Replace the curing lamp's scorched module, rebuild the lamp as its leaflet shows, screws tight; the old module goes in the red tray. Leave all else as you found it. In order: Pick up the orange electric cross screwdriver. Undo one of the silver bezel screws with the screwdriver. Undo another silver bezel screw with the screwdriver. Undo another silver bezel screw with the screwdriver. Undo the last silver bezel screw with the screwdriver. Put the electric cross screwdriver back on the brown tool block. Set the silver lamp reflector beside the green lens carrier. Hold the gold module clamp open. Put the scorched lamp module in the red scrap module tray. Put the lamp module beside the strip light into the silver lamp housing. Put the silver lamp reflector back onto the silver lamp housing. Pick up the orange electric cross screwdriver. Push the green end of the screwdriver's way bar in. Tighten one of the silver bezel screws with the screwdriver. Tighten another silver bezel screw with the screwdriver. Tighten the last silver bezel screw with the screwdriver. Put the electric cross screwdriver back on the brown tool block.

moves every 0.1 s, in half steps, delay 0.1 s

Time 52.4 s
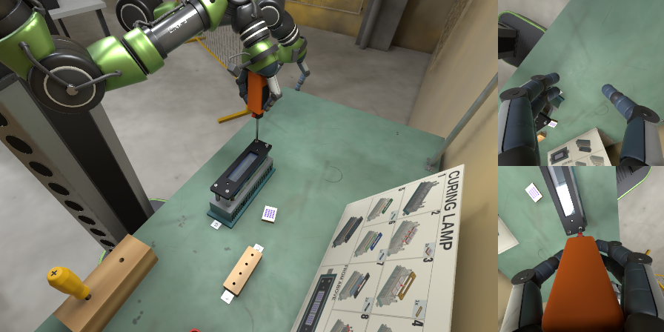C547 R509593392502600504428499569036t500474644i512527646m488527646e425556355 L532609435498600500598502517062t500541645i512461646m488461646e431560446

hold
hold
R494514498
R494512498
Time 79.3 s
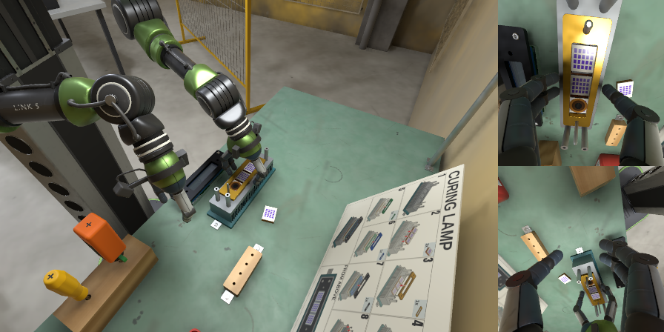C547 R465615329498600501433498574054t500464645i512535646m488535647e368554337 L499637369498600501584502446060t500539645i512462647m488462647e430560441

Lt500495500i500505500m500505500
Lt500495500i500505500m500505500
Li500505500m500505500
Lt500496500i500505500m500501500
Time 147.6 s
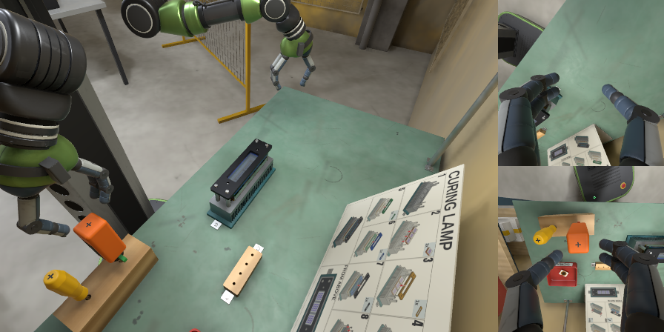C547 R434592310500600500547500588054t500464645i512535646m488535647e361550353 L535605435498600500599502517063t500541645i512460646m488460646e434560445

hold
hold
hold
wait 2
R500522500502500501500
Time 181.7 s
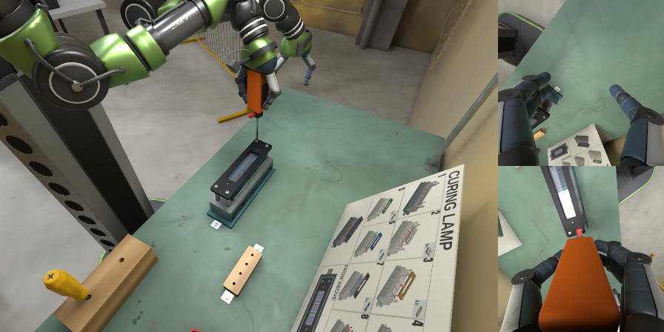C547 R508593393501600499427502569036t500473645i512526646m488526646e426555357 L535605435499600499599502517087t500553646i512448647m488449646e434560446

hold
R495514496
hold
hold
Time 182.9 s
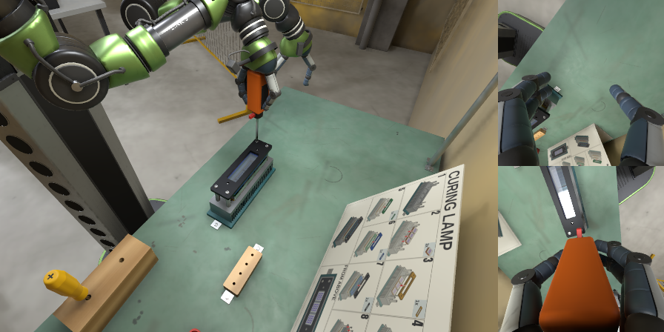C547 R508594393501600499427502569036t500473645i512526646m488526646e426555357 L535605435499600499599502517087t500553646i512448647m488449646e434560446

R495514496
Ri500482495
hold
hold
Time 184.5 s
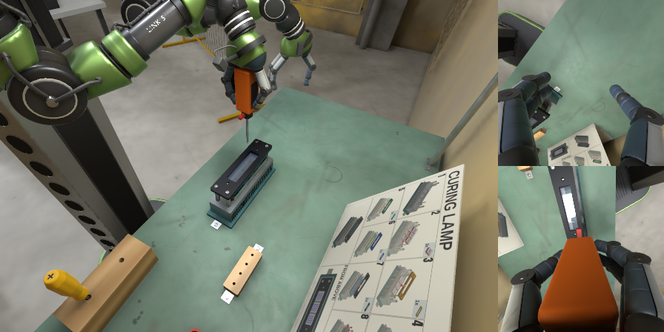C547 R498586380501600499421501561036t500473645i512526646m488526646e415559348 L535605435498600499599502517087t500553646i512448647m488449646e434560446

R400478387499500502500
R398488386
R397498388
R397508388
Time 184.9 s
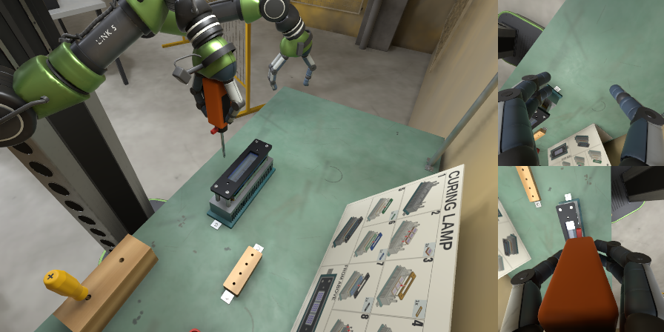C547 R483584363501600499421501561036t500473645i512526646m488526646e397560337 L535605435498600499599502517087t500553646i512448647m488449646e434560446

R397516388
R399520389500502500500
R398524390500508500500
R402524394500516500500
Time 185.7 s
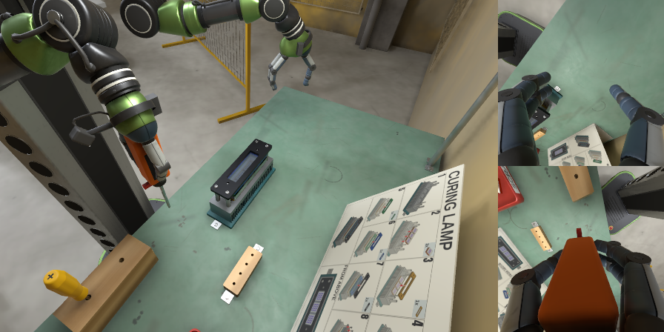C547 R456590332500600500434501575036t500473645i512526646m488526646e362552332 L535605435499600499599502517087t500553646i512448647m488449646e434560446

R454510450500578500500
R457510453500578500500
R456508455500578500500
R456508455500578500500
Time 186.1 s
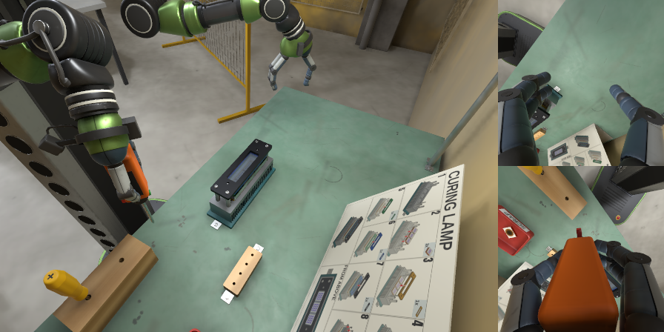C547 R449592324501600500475500597036t500473645i512526646m488526646e359550338 L535605435498600499599502517087t500553646i512448647m488449646e434560446

R456508455500578500500
R457510453500578500500
R454512450499578502500
R450512449499576502500
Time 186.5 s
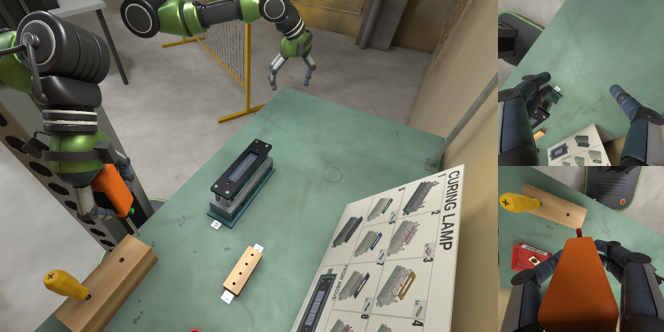C547 R442594316501600501517499599036t500473645i512526646m488526646e360551345 L535605435499600499599502517087t500553646i512448647m488449646e434560446

R455512453499566502500
R463514462500552500500
R471520473500534500500
R479526482
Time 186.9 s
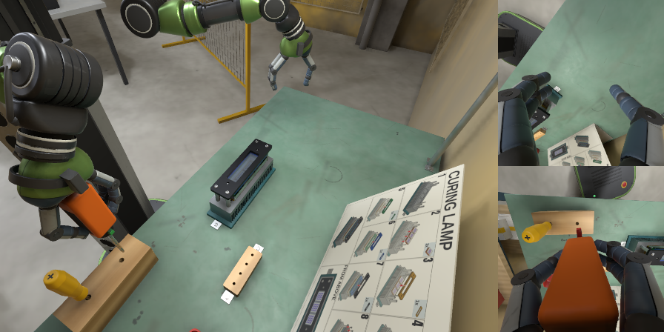C547 R436597309501600501546499589036t500473645i512526646m488526646e363551352 L535605435498600499599502517087t500553646i512448647m488449646e434560446

R486522491
R493514495
hold
hold
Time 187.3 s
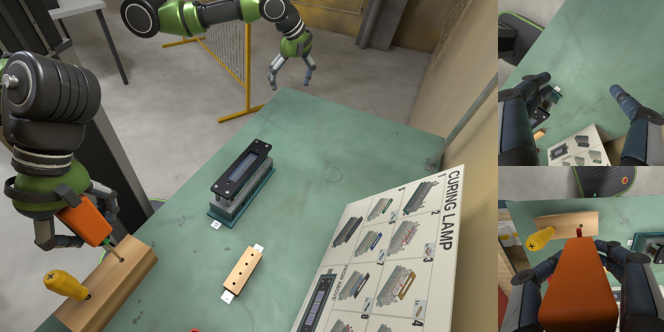C547 R435600308501600501549499587036t500473645i512526646m488526646e363551354 L535605435498600499599502517087t500553646i512448647m488449646e434560446

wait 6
R497498503
hold
hold
hold
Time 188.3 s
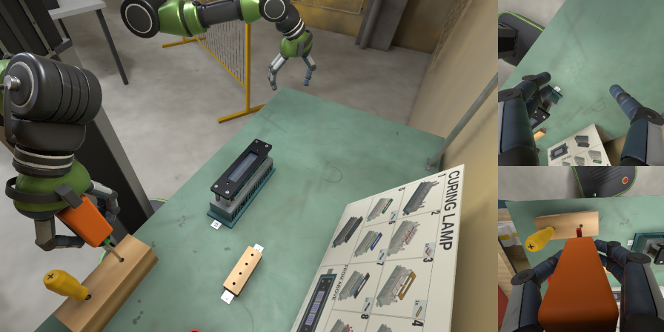C547 R435600308501600500549499587036t500473645i512526646m488526646e363551353 L535605435498600499599502517087t500553646i512448647m488449646e434560446

R494500506
R488504511
R487510512
R488514509
R494522506
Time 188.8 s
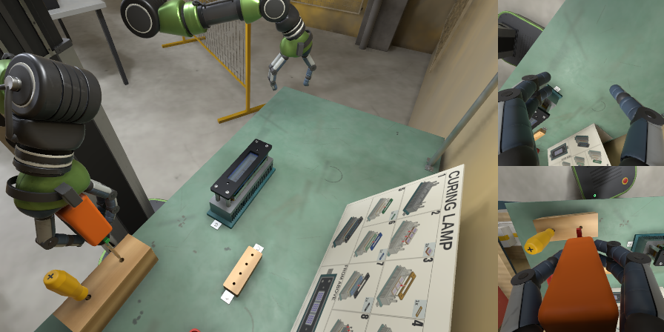C547 R434601310501600500549499587036t500473645i512526646m488526646e361550353 L535605435498600499599502517087t500553646i512448647m488449646e434560446

R497528503
R497534501
R497534501
R497524501
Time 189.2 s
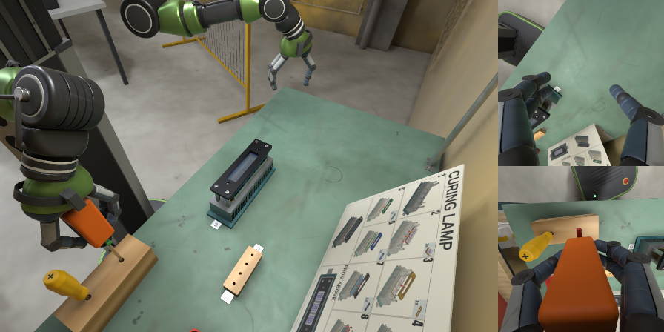C547 R433606310500600500549499587036t500473645i512526646m488526646e360550353 L535605435498600499599502517087t500553646i512448647m488449646e434560446

hold
hold
hold
hold
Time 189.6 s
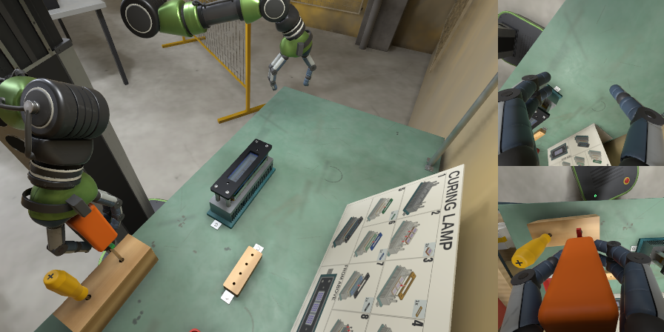C547 R433609310501600501549499587036t500473645i512526646m488526646e360550353 L535605435498600499599502517087t500553646i512448647m488449646e434560446

R498516499
R498536499
R498552499
R497556501
R497548501
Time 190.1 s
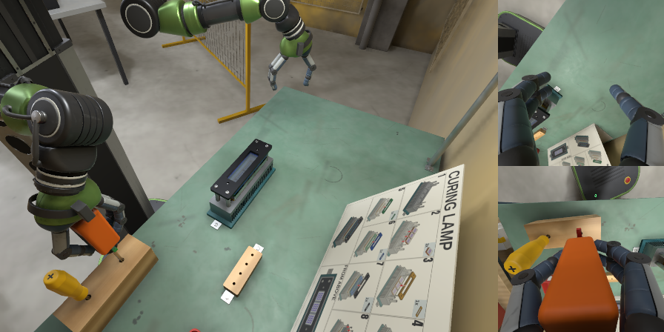C547 R433614310500600501549499587036t500473645i512526646m488526646e361550353 L535605435498600499599502517087t500553646i512448647m488449646e434560446

R497538501
hold
R497510501
hold
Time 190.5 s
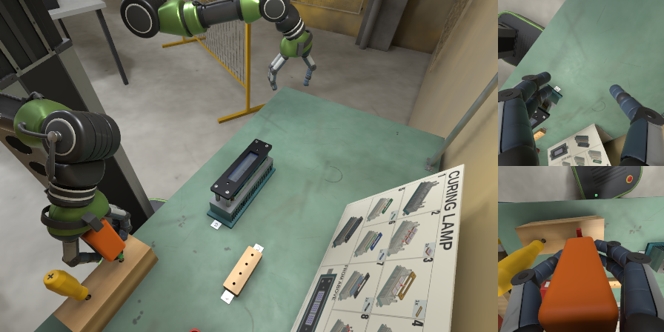C547 R433620310501600501549499587036t500473645i512526646m488526646e361550353 L535605435498600499599502517087t500553646i512448647m488449646e434560446

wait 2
Rt500516496i500486496m500486496
Rt500506499i500495499m500495499
Rt500499500i500501500m500501500
Rt500498500i500502500m500502500
R497500501t500497500i500503500m500503500
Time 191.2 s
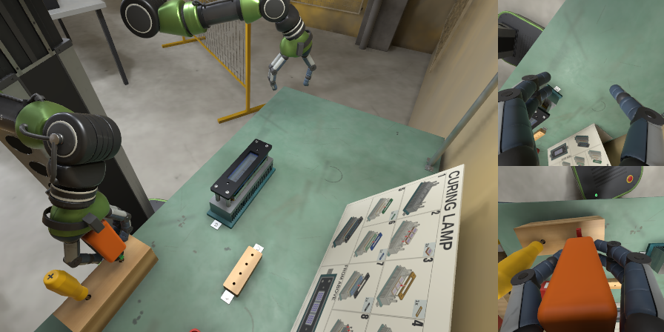C547 R433621310501600500549499587041t500470645i512528646m488528646e361550353 L535605435498600499599502517087t500553646i512448647m488449646e434560446

Rt500497500i500504500m500504500
Rt500494500i500506500m500506500
Rt500495500i500506500
hold
hold
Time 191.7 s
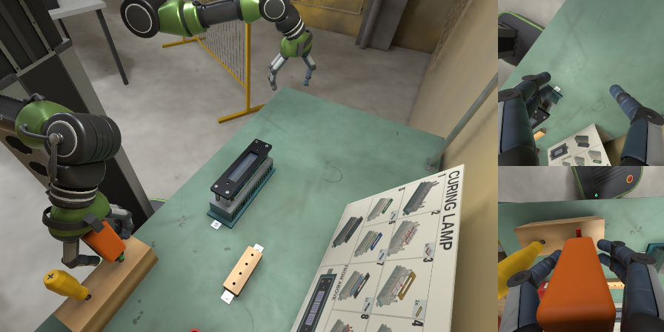C547 R433621310501600500549499587051t500465645i512533646m488533646e361550353 L535605435498600499599502517087t500553646i512448647m488449646e434560446

hold
hold
R498478499
R498454499
R498420499
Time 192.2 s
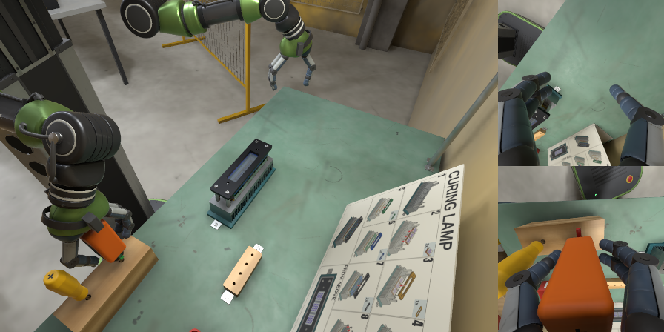C547 R433619310501600500549499587053t500464645i512535646m488534646e361550353 L535605435498600499599502517087t500553646i512448647m488449646e434560446

R497396501
R499380502
R499376502
R497388501
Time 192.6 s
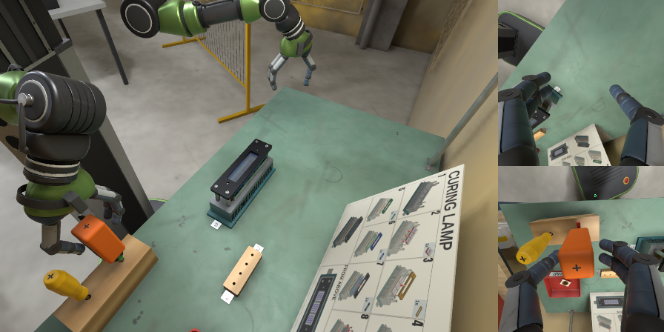C547 R433604310501600500549499587053t500464645i512535646m488534646e360550353 L535605435498600499599502517087t500553646i512448647m488449646e434560446

R498408499
R497440501
R497468501
hold
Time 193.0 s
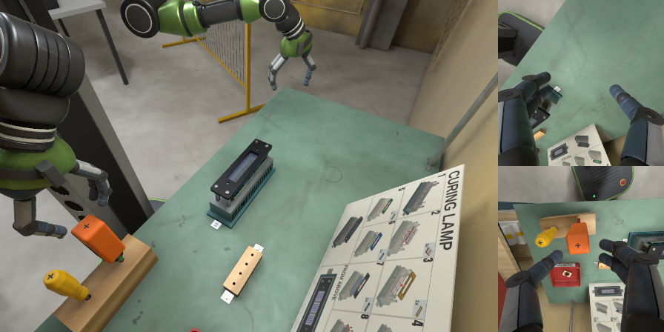C547 R433590310501600500549499587053t500464645i512535646m488534646e362551353 L535605435498600499599502517087t500553646i512448647m488449646e434560446

hold
R498498499
hold
hold
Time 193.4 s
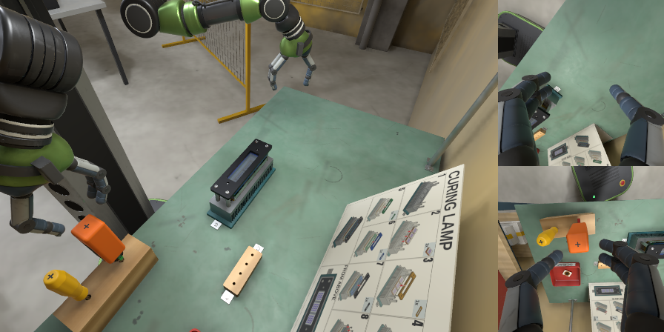C547 R433589310501600501549499587053t500464645i512535646m488534646e362551353 L535605435499600499599502517087t500553646i512448647m488449646e434560446

hold
hold
hold
hold
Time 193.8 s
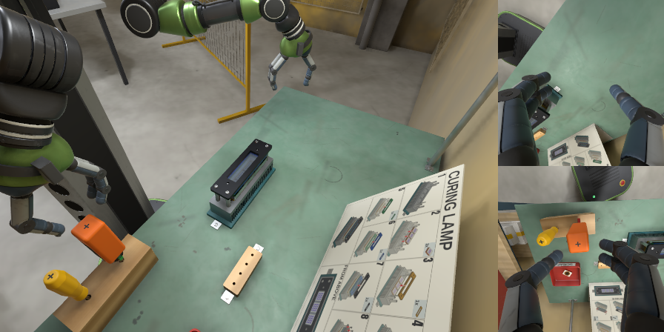C547 R433589310501600501549499587053t500464645i512535646m488534646e362551353 L535605435498600499599502517087t500553646i512448647m488449646e434560446

done
